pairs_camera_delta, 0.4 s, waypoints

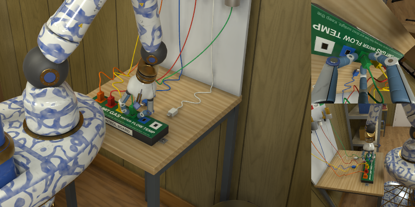R -65 19 1619, -24 65 72, -74 -61 30, 31, tips 0 -23 147, 20 12 148, -20 12 148. Camera 1717, 0 -83 -56

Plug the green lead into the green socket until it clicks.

position x=-4 y=-24 z=-16 rotation rx=-9.5 ry=+19.6 rz=+7.6 grip=-2 thumb thumb_x=+0 thumb_y=+1 thumb_z=+0 index index_x=-1 index_y=-1 index_z=-1 middle middle_x=+1 middle_y=-1 middle_z=-1
